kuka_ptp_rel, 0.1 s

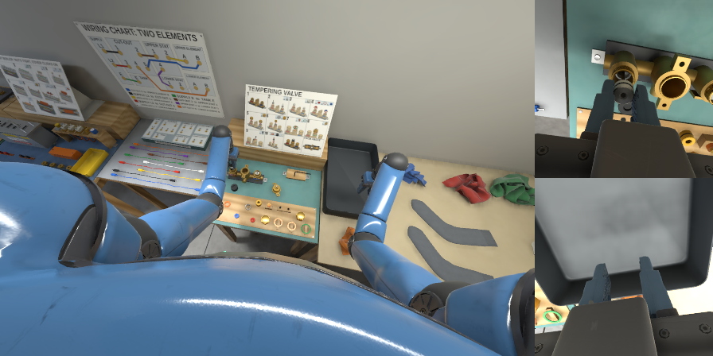R joints 18 20 87 0 -107 -18, 530 -360 141, 0 0 -100, 0 -100 0, 36. L joints 9 25 73 0 -98 -9, 578 295 106, 0 0 -100, 0 -100 0, 23. Torso joints 758. Base. Head 11 60. Camera 97 13 882, 49 9 -87, 19 -98 0

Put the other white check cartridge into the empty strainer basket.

R: PTP_REL {A1 -0.02, A2 0.03, A3 -0.07, A4 -0.01, A5 0.03, A6 0.02}
L: PTP_REL {A1 0.00, A2 0.05, A3 -0.11, A4 0.00, A5 0.05, A6 0.00}
L: GRIP(19.1)
